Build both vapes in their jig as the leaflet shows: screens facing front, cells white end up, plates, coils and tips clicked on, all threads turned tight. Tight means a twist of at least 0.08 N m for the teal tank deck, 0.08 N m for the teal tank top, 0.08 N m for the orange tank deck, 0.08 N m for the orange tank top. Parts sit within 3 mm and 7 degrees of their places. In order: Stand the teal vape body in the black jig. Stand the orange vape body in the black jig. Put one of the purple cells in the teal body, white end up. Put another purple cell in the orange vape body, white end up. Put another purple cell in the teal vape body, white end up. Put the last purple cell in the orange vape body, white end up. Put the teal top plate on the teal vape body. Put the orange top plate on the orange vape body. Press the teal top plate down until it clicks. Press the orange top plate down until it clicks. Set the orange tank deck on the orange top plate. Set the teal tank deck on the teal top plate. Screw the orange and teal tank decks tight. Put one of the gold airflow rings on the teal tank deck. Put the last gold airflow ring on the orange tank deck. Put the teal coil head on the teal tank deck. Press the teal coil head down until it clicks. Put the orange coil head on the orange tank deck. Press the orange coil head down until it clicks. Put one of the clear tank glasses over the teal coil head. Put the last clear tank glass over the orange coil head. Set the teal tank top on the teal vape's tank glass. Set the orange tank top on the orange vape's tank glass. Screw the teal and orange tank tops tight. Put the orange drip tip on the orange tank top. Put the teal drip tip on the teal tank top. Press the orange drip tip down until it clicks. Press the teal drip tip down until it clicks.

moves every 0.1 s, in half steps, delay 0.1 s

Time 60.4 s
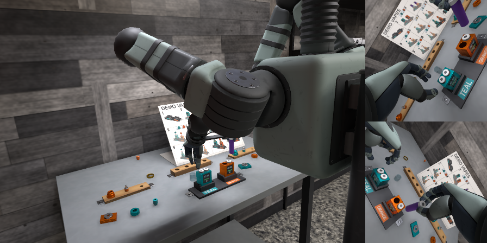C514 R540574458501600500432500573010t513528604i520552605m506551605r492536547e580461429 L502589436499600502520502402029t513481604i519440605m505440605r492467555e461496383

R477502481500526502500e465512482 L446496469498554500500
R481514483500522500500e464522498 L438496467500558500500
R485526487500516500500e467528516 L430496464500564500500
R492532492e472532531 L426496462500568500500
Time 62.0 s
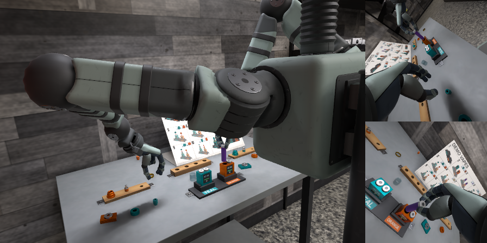C514 R534580454500600501448500586010t513528604i520552605m506551605r492536547e571468430 L470588419500600501430501428029t512481604i519440605m505440605r492466555e450508342

hold
R504498500 L504498500
hold
Rt502519493i499490497
Re507506520
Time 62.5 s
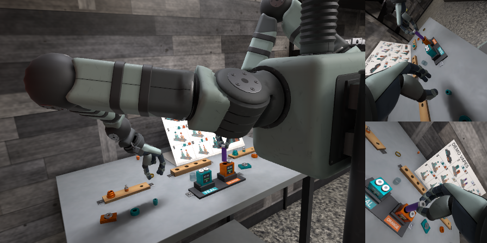C514 R534580454500600500448500586010t513528604i520552605m506551605r492536547e571468431 L470588420500600501430501428029t512481604i519440605m505440605r492466555e450508342

Re516512545
Re521518559
Rt501512496i498493498m499494497e519524561
R504504500t501511496i498494498e509526549
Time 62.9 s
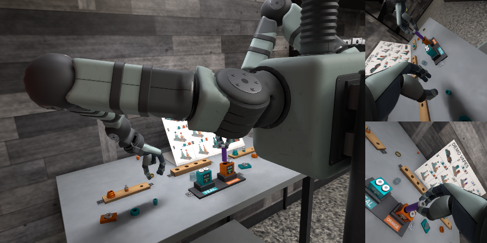C514 R534580454500600500448500586010t513528604i521552605m505551605r492536547e575471441 L471588420500600501430501428029t512481604i519440605m505440605r492466555e450508342

R506510500504500500500e493524526
R506510498506500500500e485520509
hold
hold
